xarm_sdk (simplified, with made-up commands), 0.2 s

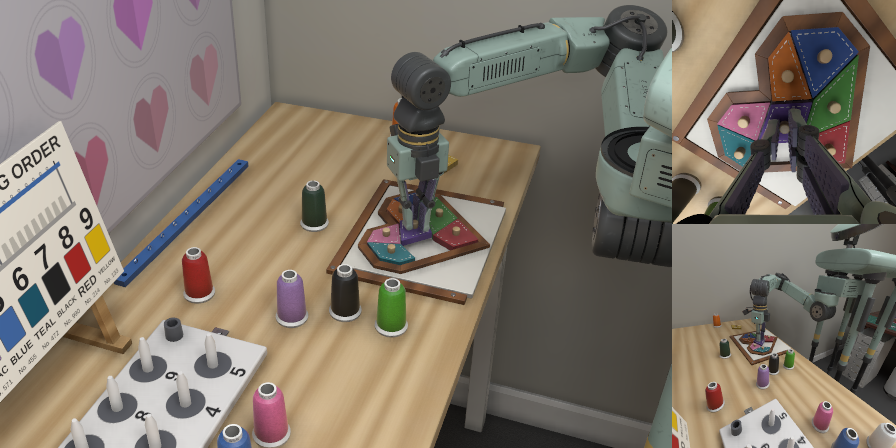R 577 -24 48, 0 0 -100, -58 -81 0, 10. Base. Camera 41 964 829, 47 -67 -58, -83 -56 -2
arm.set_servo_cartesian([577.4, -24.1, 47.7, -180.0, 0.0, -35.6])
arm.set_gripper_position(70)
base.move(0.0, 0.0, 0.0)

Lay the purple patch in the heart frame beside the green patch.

arm.set_servo_cartesian([578.3, -24.5, 43.3, -179.9, -0.1, -35.6])
arm.set_gripper_position(1)
base.move(0.1, 0.0, 0.0)
